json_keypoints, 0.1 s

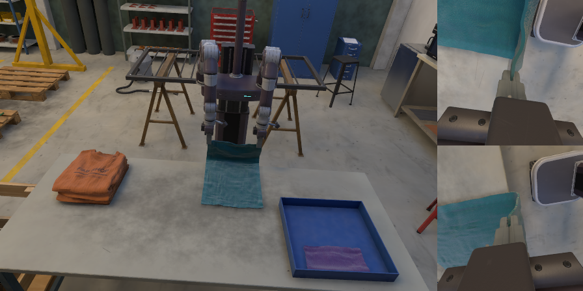R 400 -143 974, 2 0 -100, -100 0 -2, 4. L 405 147 973, 2 -1 -100, -100 1 -2, 3. Base. Camera 1794 -79 1952, -81 0 -58, -4 100 5
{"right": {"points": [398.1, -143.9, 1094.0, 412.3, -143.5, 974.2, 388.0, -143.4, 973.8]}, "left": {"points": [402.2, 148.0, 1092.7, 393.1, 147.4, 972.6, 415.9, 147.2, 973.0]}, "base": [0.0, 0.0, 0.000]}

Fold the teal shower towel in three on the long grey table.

{"right": {"points": [417.8, -143.0, 1082.1, 427.6, -142.8, 962.1, 407.6, -142.8, 962.1]}, "left": {"points": [422.3, 146.8, 1079.9, 412.2, 147.0, 959.9, 432.2, 146.8, 959.9]}}
